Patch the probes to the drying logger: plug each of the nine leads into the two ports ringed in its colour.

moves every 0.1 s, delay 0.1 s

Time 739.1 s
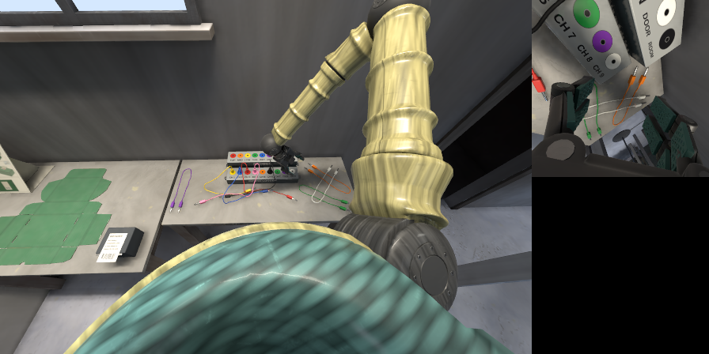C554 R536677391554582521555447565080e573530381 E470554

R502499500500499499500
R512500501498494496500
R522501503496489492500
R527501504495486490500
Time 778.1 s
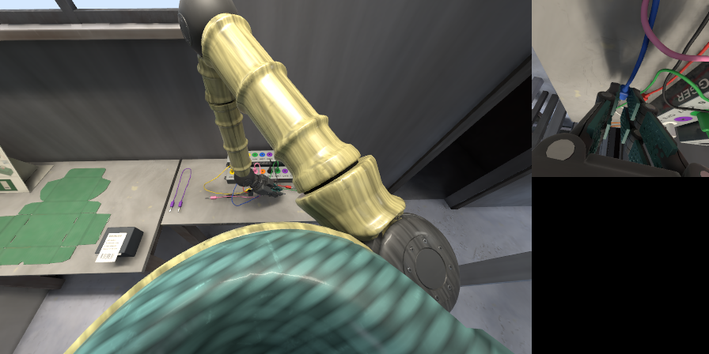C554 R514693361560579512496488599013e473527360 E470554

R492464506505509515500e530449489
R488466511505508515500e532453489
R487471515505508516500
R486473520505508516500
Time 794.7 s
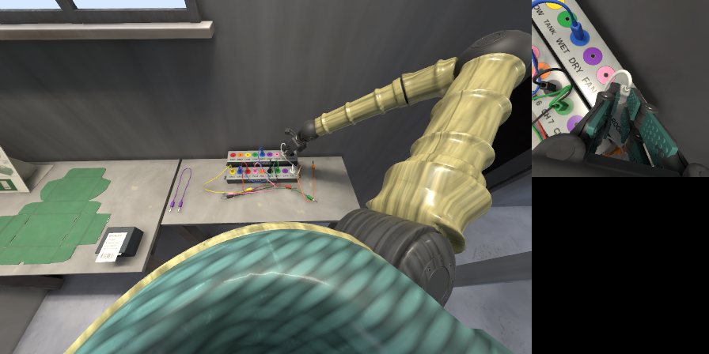C554 R530680419469589535575500566013e627547359 E470554

hold
hold
R500500499496500496500e483486509
R500501499491500492500e460467520
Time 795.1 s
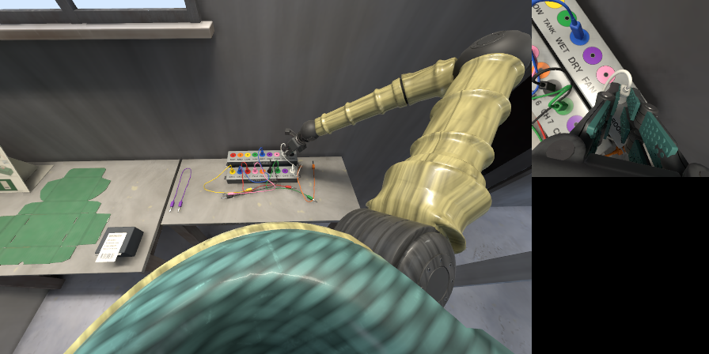C554 R530680419469589535575500566013e626547359 E470554

R499502499488500489500e444457525
R499502499488500489500
R499508499493500492500
R501515499
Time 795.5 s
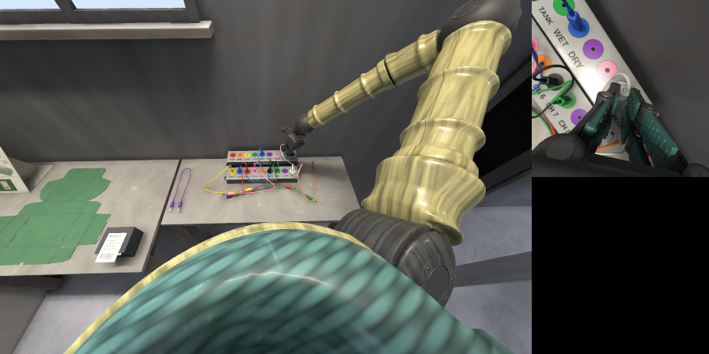C554 R530680419480596521575501566014e608532367 E470554

R502522499
R501521500
R501514500
hold
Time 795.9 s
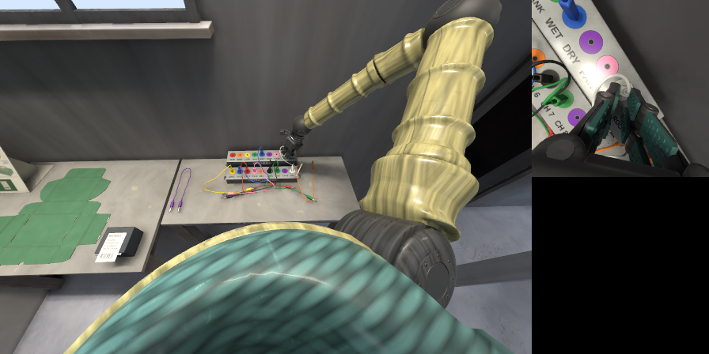C554 R529685419482596520574500567014e603534370 E470554

hold
R501505500
R500501499498501499510
R500500499
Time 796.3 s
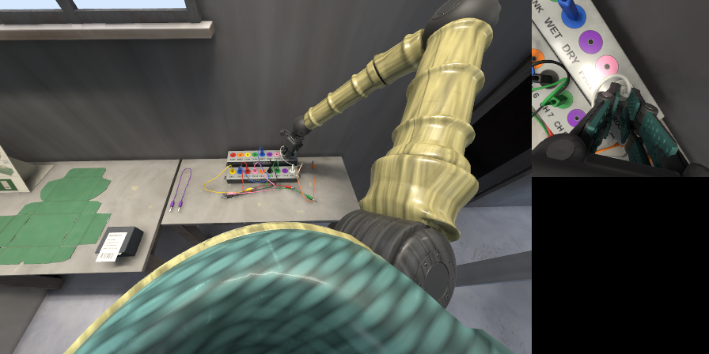C554 R530685419482596520575500567013e604534370 E470554

R500500499499500499500
hold
R501499498
R506497492
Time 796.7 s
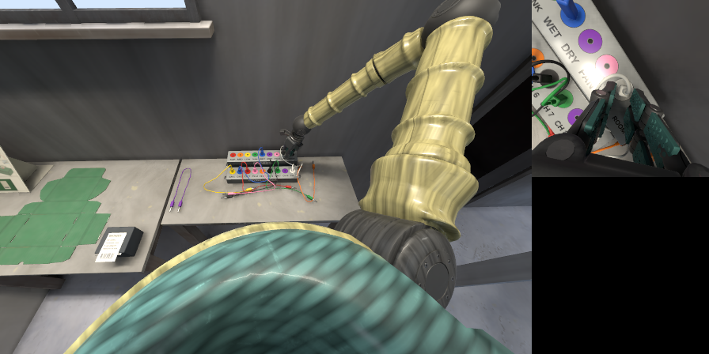C554 R530685419483597519575500566023e603533370 E470554

R512492485
R512478485
R509465489e519479479
R506459492e518476477
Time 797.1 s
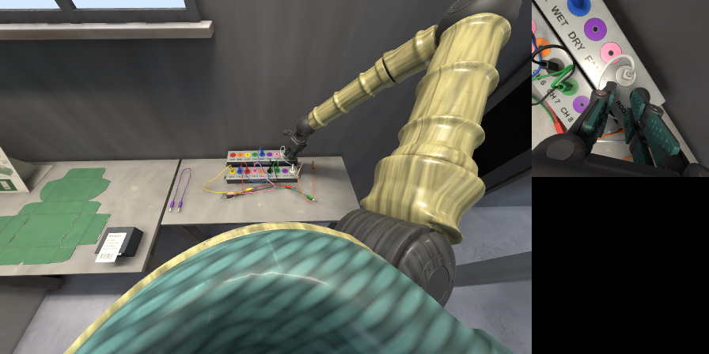C554 R534680414483597519575500566023e608530365 E470554

R505462492499501499540e515477478
R502472494498506498540e504481487
R499483497497511497540
R498487497495514497540
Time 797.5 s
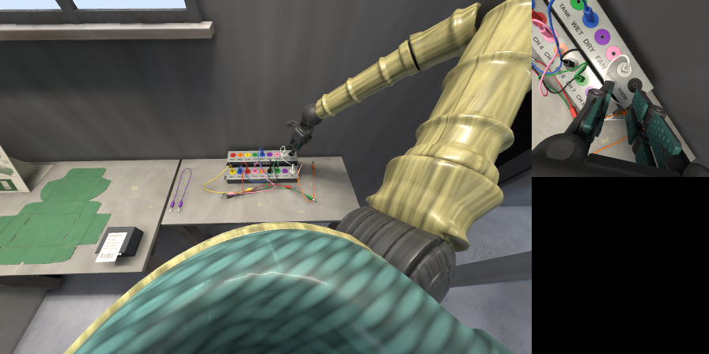C554 R536665411484597519577500563039e614521357 E470554

R497486497495517497518
R498485496495518497500e488487500
R499485495494517497500e491490499
R500486496494517498500e493491498
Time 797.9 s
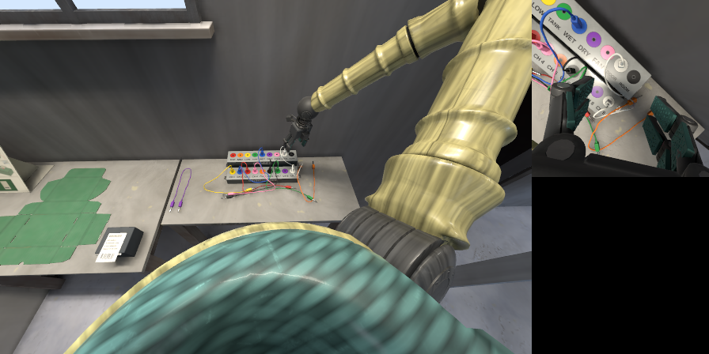C554 R536659410493599515590500543080e609514357 E470554

R501487497494518498500e494491498
R502487497494518498500e496493498
R502487497494517499500
R503488497494517499500
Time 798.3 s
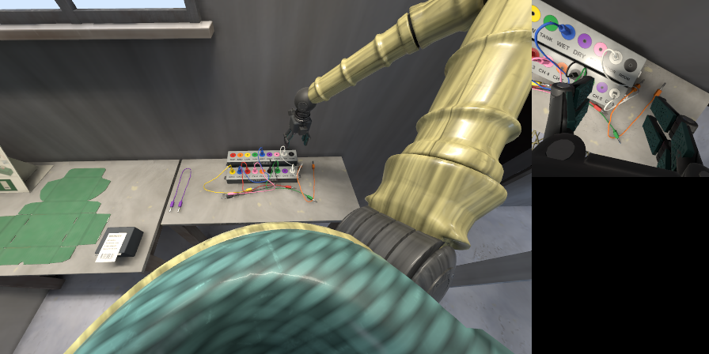C554 R536653408499600507599500517080e607510355 E470554

R504488497493518500500
R505489498493518500500e507499495
R506490498494517500500e508501495
R507491498494517501500
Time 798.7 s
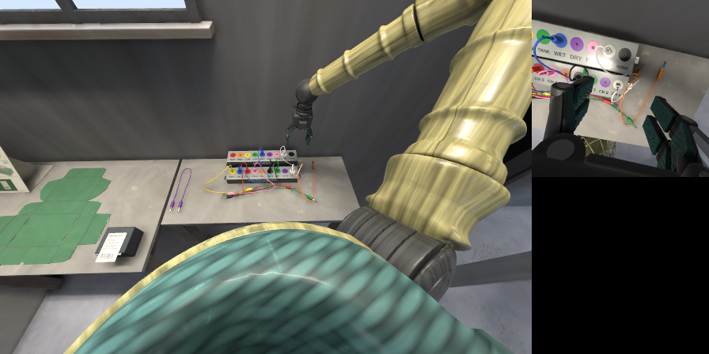C554 R538648407500600498600500490080e608508354 E470554

R507492498494517502500
R508492499494517502500
R508493499494517502500e512504494
R509495499494518502500e514506494
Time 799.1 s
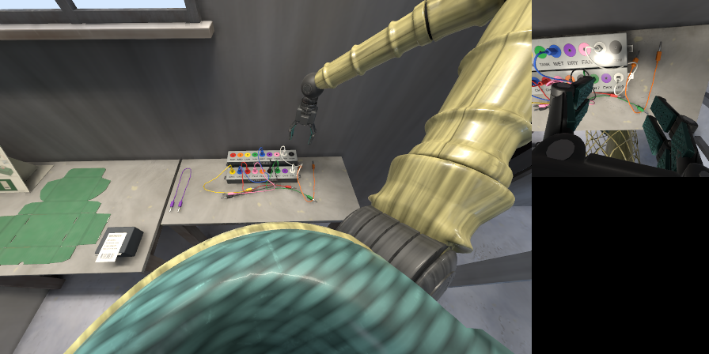C554 R541644407495599490593501464080e612509351 E470554

R511497500495518503500e514506493
R511499501495517503500e514506493
R511499501495517503500e515508493
R511501501495517504500e516509492
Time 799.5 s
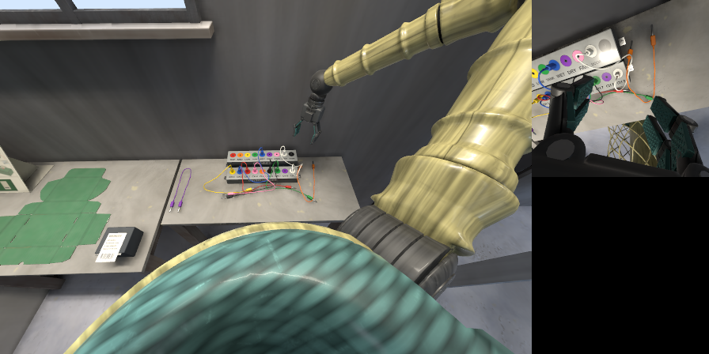C554 R546643407488598484581500441080e618511348 E470554

R511502501496518504500e516509492
R511504502496518504500
R509504502497516504500
R505503501498510503500
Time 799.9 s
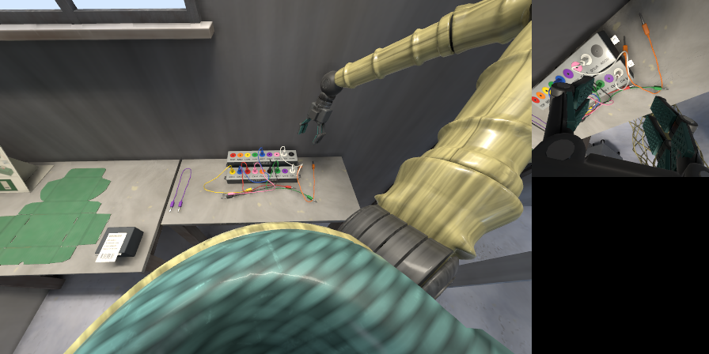C554 R551644408477596482562500421080e625515345 E470554

R501500500
hold
hold
hold
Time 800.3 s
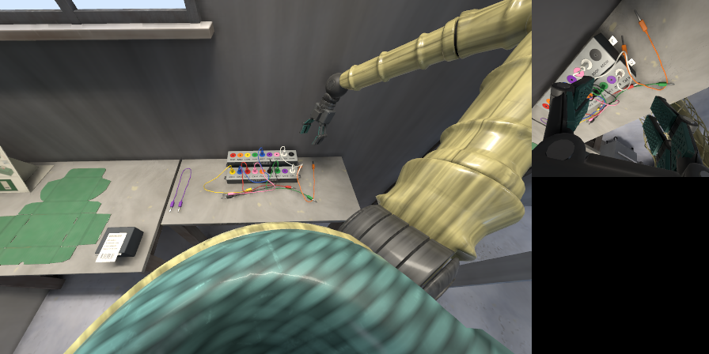C554 R553645408473595483554500416080e627517343 E470554

R504503501499507502500
R508506502497515504500e500496497
R510508502497518506500e493489498
R509508503498518506500e491487499
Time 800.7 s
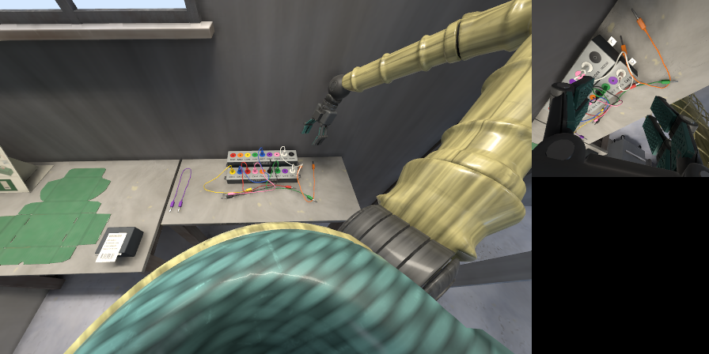C554 R554646409468593484545500411080e628516343 E470554

R508509503498518506500e493491500
R508508503498518505500e495493500
R508510502499517506500e498496499
R508510502500517506500e504501497
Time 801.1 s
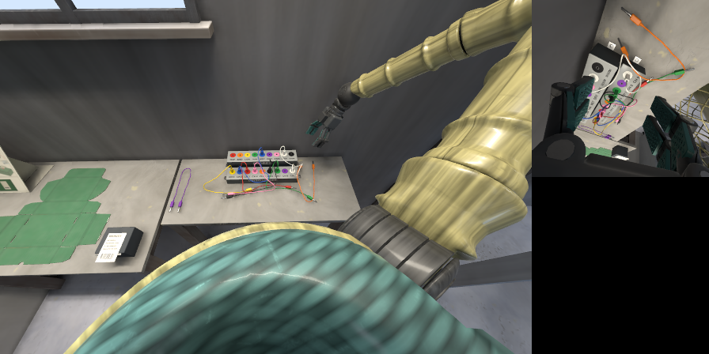C554 R558650410457590491519500402080e624512342 E470554

R508511503500518506500e506503496
R508511503500518506500e506504497
R507511502501518506500e507505497
R505510502501518506500e509506496
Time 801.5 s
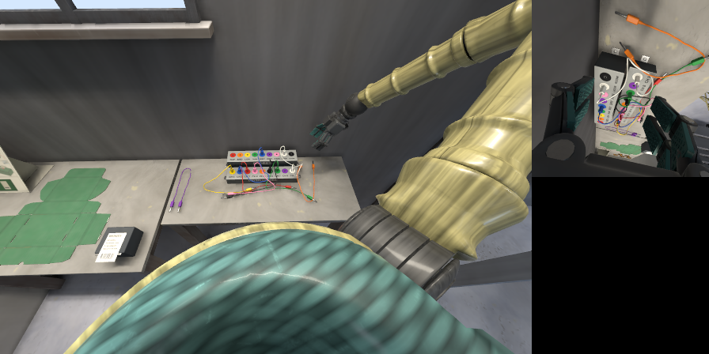C554 R562655412448585504493500400080e626513341 E470554

R505511501501517506500e512510494
R505511501502517506500e516514492
R505511501503518505500e521517489
R505511501503517505500e522519488
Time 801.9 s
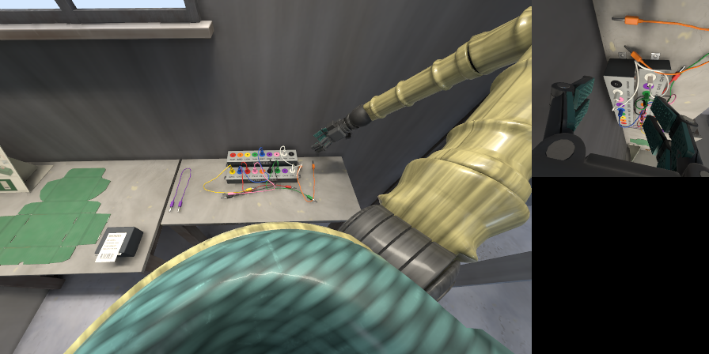C554 R565660413443580520467500406080e631517339 E470554

R504510500502514504500e515515492
R502507500502510503500e507508497
R501505501502508503500e503504500
R501505499501508502500e503505500
